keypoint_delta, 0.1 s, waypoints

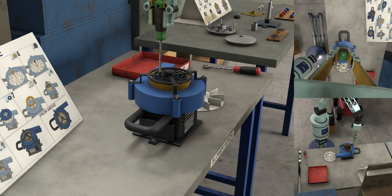R 37 250 1083, 0 100 0, -81 0 59, 30. Base. Camera 603, 0 40 92, 100 0 0

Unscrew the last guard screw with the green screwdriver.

R493500507468500512528500487 B500500500
